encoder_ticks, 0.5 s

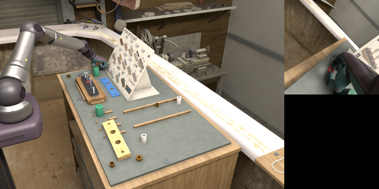R joints -64 66 -33 62 19 25 23, 565 499 8, 0 0 -100, 94 34 0, 8, tips 18 30 106, 18 62 108, 6 44 72, -10 40 64, -21 40 58. Torso joints 706. Base. Camera 152 -1052 792, 36 77 -52, 91 -42 0
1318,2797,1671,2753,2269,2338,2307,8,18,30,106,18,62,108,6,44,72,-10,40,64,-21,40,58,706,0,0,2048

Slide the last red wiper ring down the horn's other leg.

1311,2736,1661,2765,2255,2384,2297,0,18,32,105,18,58,106,6,44,67,-10,40,59,-21,40,54,706,0,0,2048
